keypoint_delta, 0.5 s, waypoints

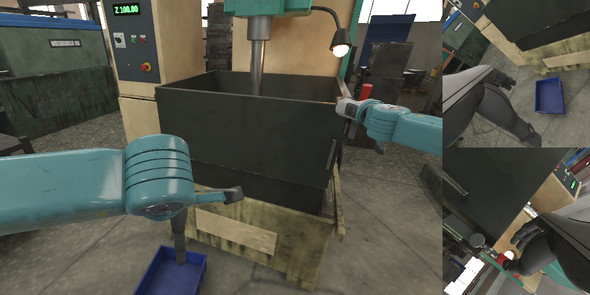R 429 182 658, 70 0 72, -72 1 70, 32, tips 14 23 124, 21 71 126, 4 71 125. L -88 320 285, 0 100 0, 38 0 -93, 96, tips 15 12 123, 21 -106 124, 4 -106 125. Head -22 27. Camera 1305, 0 45 89, 100 0 0

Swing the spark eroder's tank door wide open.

R478617473480492528462491521t501500500i500500500m500500500 L500500500
